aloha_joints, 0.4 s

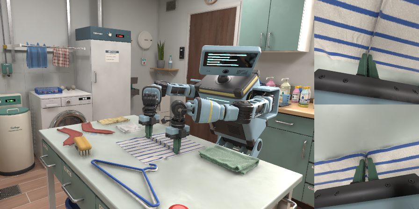R joints 129 15 -102 61 -79 85 -41, 643 -117 875, 0 -1 -100, -100 8 0, 8. L joints 120 13 -83 52 84 -94 -56, 665 128 874, 1 1 -100, -100 9 0, 2. Torso joints 338. Base. Camera 1402 835 1300, -64 -74 -20, -76 65 3
[2.093, 0.220, -1.451, 0.907, 1.462, -1.646, -0.979, 0.02, 2.254, 0.258, -1.786, 1.057, -1.378, 1.479, -0.714, 0.07, 0.338, 0.000, 0.000, 0.000]

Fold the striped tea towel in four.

[2.106, 0.218, -1.443, 0.903, 1.465, -1.661, -0.981, 0.03, 2.267, 0.258, -1.780, 1.054, -1.372, 1.493, -0.715, 0.08, 0.338, 0.000, 0.000, 0.000]
